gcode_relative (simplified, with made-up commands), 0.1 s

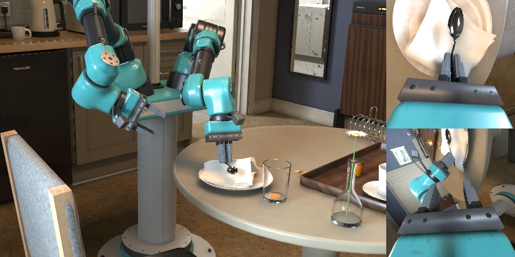R 682 -477 161, 42 76 -50, -23 -44 -87, 50. L 773 -304 52, 38 -18 -91, -44 -90 -1, 6. Camera 1824 -1256 554, -75 60 -28, 62 79 2

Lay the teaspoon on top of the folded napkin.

T2 G91 G1 X-0.6 Y0.3 Z-2.7 A0.0 B0.0 C0.0 S0.0
